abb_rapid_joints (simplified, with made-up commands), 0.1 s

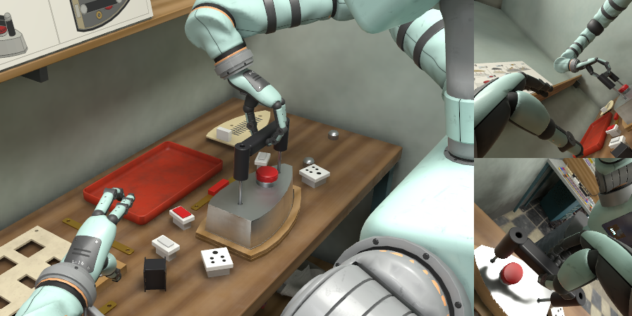R joints 111 61 -94 90 -94 133 -1, 458 -207 167, 1 0 -100, -100 -4 -1, 18, tips 13 25 104, 20 55 105, 5 55 104. L joints 29 79 -31 126 12 23 49, 447 138 165, 34 -78 -53, -22 48 -85, 81, tips 13 10 103, 18 -89 104, 3 -90 105. Torso joints 173. Base. Camera -43 596 650, 49 -72 -49, -82 -58 3
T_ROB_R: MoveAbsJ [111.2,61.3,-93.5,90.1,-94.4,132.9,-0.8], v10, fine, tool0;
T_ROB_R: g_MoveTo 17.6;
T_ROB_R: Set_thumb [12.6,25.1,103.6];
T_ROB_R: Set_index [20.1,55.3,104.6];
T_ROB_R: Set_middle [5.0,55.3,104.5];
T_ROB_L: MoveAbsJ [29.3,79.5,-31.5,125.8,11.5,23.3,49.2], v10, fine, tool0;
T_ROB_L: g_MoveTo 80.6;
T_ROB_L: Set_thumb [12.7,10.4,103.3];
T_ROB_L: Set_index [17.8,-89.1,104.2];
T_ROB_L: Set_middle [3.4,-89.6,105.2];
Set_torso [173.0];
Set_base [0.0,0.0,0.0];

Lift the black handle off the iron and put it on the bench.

T_ROB_R: MoveAbsJ [115.8,61.4,-94.8,88.5,-94.8,138.2,-4.4], v200, fine, tool0;
T_ROB_R: g_MoveTo 3.0;
T_ROB_R: Set_thumb [14.7,45.4,96.5];
T_ROB_R: Set_index [18.8,44.8,101.5];
T_ROB_R: Set_middle [4.6,44.7,100.3];
T_ROB_L: Set_index [17.8,-89.0,104.3];
